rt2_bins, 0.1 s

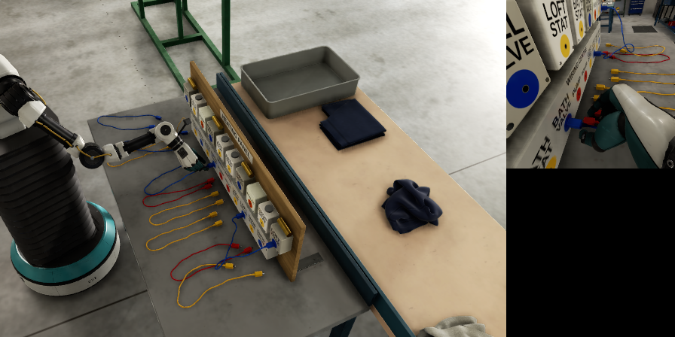R 523 -642 78, 59 -24 -77, -38 -93 0, 15, tips 15 25 125, 15 68 126, 7 43 71, -10 41 64, -22 40 56. Base. Camera -287 -1763 1506, 48 49 -72, 74 -67 4

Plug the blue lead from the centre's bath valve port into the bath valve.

0 123 139 131 127 127 132 215 128 128 128 128 128 128 128 128 129 128 128 128 128 128 128 128 128 128
